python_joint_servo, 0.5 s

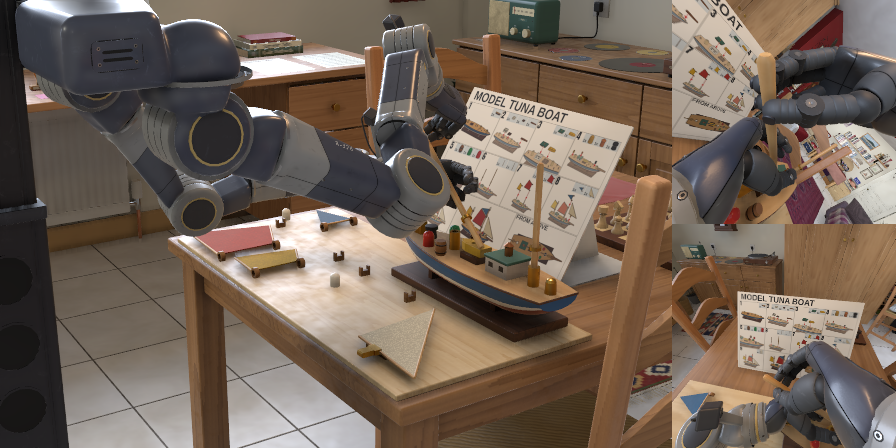R joints 1 70 -48 69 38 -72 68, 635 98 252, 2 56 -82, 99 -11 -5, 5, tips 15 35 124, 23 56 125, 7 56 125, -10 43 56, -22 42 51. L joints 9 41 -19 51 104 -63 0, 616 -13 190, -26 -96 2, -96 26 -1, 23, tips 14 -28 124, 24 -65 125, 6 -66 125, -10 -40 66, -22 -39 60. Torso joints 522. Base. Camera -359 -1230 651, 50 81 -32, 85 -52 -1
right.servo_j([0.017, 1.213, -0.843, 1.197, 0.657, -1.263, 1.190])
right.gripper.move(0.005)
right.move_thumb(0.015, 0.035, 0.124)
right.move_index(0.023, 0.056, 0.125)
right.move_middle(0.007, 0.056, 0.125)
right.move_ring(-0.010, 0.043, 0.056)
right.move_little(-0.022, 0.042, 0.051)
left.servo_j([0.163, 0.714, -0.328, 0.882, 1.807, -1.102, -0.008])
left.gripper.move(0.023)
left.move_thumb(0.014, -0.028, 0.124)
left.move_index(0.024, -0.065, 0.125)
left.move_middle(0.006, -0.066, 0.125)
left.move_ring(-0.010, -0.040, 0.066)
left.move_little(-0.022, -0.039, 0.060)
torso.move(0.522)
base.move(0.000, 0.000, 0.000)

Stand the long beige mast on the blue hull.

right.servo_j([0.140, 1.139, -0.759, 1.336, 0.750, -1.205, 1.177])
right.gripper.move(0.000)
right.move_thumb(0.016, 0.046, 0.120)
right.move_index(0.022, 0.051, 0.123)
right.move_middle(0.006, 0.050, 0.122)
left.servo_j([0.162, 0.714, -0.327, 0.881, 1.808, -1.102, -0.010])
left.gripper.move(0.037)
left.move_thumb(0.015, -0.021, 0.124)
left.move_index(0.024, -0.074, 0.125)
left.move_middle(0.006, -0.073, 0.125)
left.move_little(-0.021, -0.039, 0.060)
